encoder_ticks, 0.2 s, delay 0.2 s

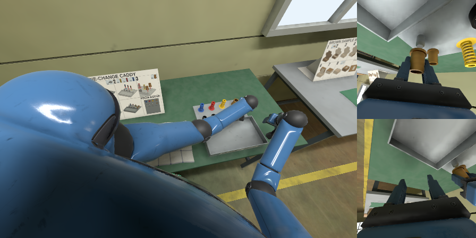R joints -3 26 93 -1 -90 2, 681 -193 136, 50 0 -86, 0 100 1, 56. L joints -24 45 48 -18 -57 28, 773 -30 88, 63 0 -77, 1 100 0, 33. Torso joints 668. Base. Camera 89 38 760, 45 30 -84, 55 -83 0
2019,2348,3112,2036,1029,2074,56,1775,2563,2589,1846,1398,2372,33,668,0,0,2048

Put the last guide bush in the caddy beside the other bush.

2019,2348,3112,2036,1029,2074,56,1776,2565,2567,1844,1417,2378,0,668,0,0,2048
